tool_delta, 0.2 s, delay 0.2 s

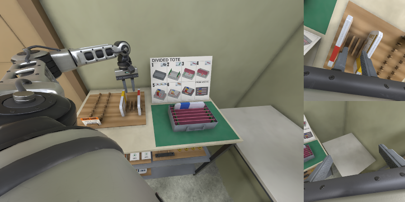R 470 -57 -52, 54 50 68, 84 -39 -38, 110. L -125 344 464, 5 98 -16, -95 0 -31, 30. Base. Head 42 43. Camera 503, 0 68 73, 100 0 0

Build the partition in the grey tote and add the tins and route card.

R500500500 L474549512496500524500 B500500500 E499500
